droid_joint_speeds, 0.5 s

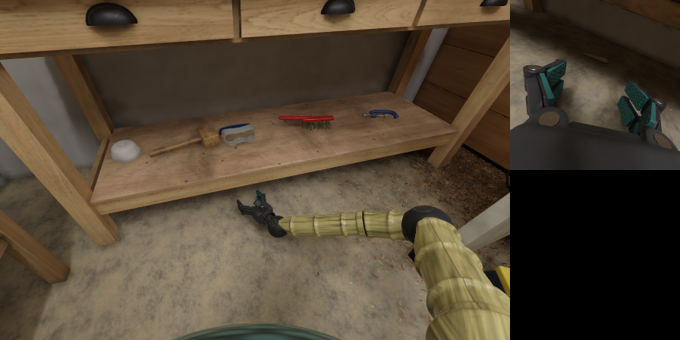R joints 63 34 73 91 -44 37 121, 843 1 35, 83 50 -24, 52 -85 0, 96. Torso joints 13. Base. Head -2 42. Camera 134 -3 868, 74 -3 -67, -4 -100 0

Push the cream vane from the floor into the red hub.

[0.01, -0.09, 0.02, -0.14, 0.02, -0.06, 0.03, 0.15, 0.000, 0.000, 0.000, 0.000, 0.00, 0.00]
